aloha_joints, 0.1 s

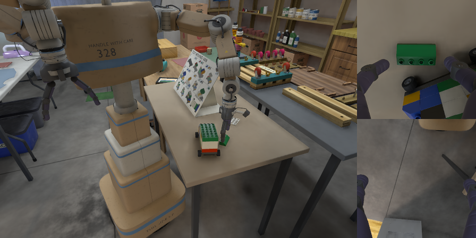R joints -42 143 58 126 -68 29 85, 319 -261 306, 0 0 -100, 0 100 0, 126, tips 0 -74 146, 0 74 147. L joints 89 21 -125 66 -56 12 -101, 463 286 49, 0 0 -100, 51 -86 -1, 74, tips 0 46 146, 0 -45 146. Torso joints 531. Base. Camera 953 -291 604, -70 46 -54, 57 82 -3
[1.547, 0.373, -2.183, 1.144, -0.979, 0.208, -1.765, 0.59, 0.000, 0.046, 0.146, 0.000, -0.045, 0.146, -0.729, 2.503, 1.020, 2.202, -1.178, 0.507, 1.483, 1.00, 0.000, -0.074, 0.146, 0.000, 0.074, 0.147, 0.531, 0.000, 0.000, 0.000]

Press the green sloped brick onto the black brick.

[1.514, 0.363, -2.159, 1.104, -0.987, 0.198, -1.843, 0.59, 0.000, 0.046, 0.146, 0.000, -0.045, 0.146, -0.729, 2.503, 1.020, 2.202, -1.178, 0.508, 1.482, 1.00, 0.000, -0.074, 0.146, 0.000, 0.074, 0.147, 0.531, 0.000, 0.000, 0.000]
